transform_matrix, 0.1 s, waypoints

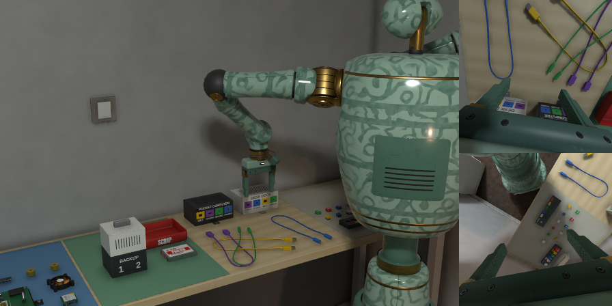R 344 55 366, 0 0 -100, 0 100 0, 110. L 228 475 141, 0 -1 -100, -67 74 -1, 89. Base. Camera -1538 72 812, 92 27 -28, 27 -96 -1
right matrix: -1.000 0.000 0.001 0.344 0.000 1.000 0.000 0.055 -0.001 0.000 -1.000 0.366; gripper: 0.110
left matrix: -0.743 -0.670 0.001 0.228 -0.670 0.743 -0.007 0.475 0.004 -0.006 -1.000 0.141; gripper: 0.089
base: 0.000 0.000 0.000

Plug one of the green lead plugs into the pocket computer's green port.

left matrix: -0.893 -0.450 -0.002 0.214 -0.450 0.893 -0.008 0.480 0.005 -0.006 -1.000 0.096; gripper: 0.035
base: 0.000 0.000 -0.001
